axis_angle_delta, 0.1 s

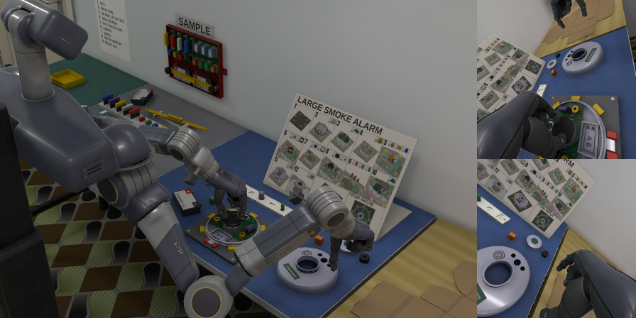R 426 -536 112, 0 0 -100, 100 0 0, 48, tips 15 3 125, 15 90 126, 6 43 74, -10 40 66, -21 39 60. L 409 -190 61, 1 -3 -100, -63 78 -3, 10, tips 14 -29 124, 15 -65 126, 6 -43 74, -10 -40 66, -22 -39 60. Base. Camera -545 -1124 1070, 61 59 -53, 69 -73 -1

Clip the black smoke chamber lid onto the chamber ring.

right position: 0.1 -0.1 0.0; rotation: -0.17 0.99 -0.01 0.1; thumb: 0.0 0.0 0.0; index: 0.0 0.0 0.0; middle: 0.0 0.0 0.0; ring: 0.0 0.0 0.0; little: 0.0 0.0 0.0
left position: 0.1 0.1 -2.0; rotation: 0.93 -0.10 0.36 0.4; thumb: 0.1 0.0 0.1; index: 0.1 0.0 0.0; middle: 0.0 0.0 0.0; little: 0.0 0.0 0.0
base: 0.0 0.0 0.0
